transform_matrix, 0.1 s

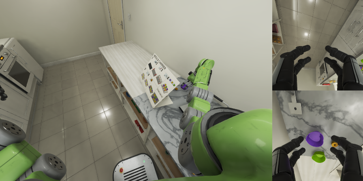R 545 -658 74, 21 -3 -98, -31 95 -10, 73, tips 18 -44 147, 18 44 146, -18 44 147, -18 -44 147. L 555 563 325, 27 21 -94, -47 88 6, 38, tips 18 27 146, 18 -27 147, -18 -26 146, -18 26 146. Base. Head -17 49. Camera 108 -23 681, 63 -19 -76, -29 -96 0
right matrix: -0.927 -0.311 0.210 0.545 -0.324 0.945 -0.032 -0.658 -0.189 -0.097 -0.977 0.074; gripper: 0.073; thumb: 0.018 -0.044 0.147; index: 0.018 0.044 0.146; middle: -0.018 0.044 0.147; ring: -0.018 -0.044 0.147
left matrix: -0.839 -0.470 0.273 0.555 -0.424 0.880 0.212 0.563 -0.340 0.062 -0.938 0.325; gripper: 0.038; thumb: 0.018 0.027 0.146; index: 0.018 -0.027 0.147; middle: -0.018 -0.026 0.146; ring: -0.018 0.026 0.146
base: 0.000 0.000 0.000
head: -0.295 0.853

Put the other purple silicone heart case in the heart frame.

right matrix: -0.930 -0.303 0.206 0.550 -0.318 0.947 -0.041 -0.660 -0.183 -0.104 -0.978 0.065
left matrix: -0.839 -0.470 0.273 0.555 -0.424 0.880 0.213 0.563 -0.341 0.063 -0.938 0.325; index: 0.018 -0.027 0.146; middle: -0.018 -0.027 0.146; ring: -0.018 0.027 0.146
